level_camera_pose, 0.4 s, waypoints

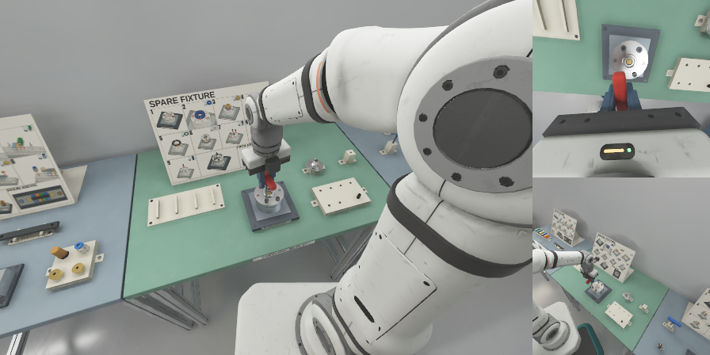R 0 468 387, 0 100 -1, 89 0 45, 17. Camera 1489, 0 76 65, 100 0 0
R500617347500600499589500545017

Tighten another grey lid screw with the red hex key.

R500617347500600499591500458000
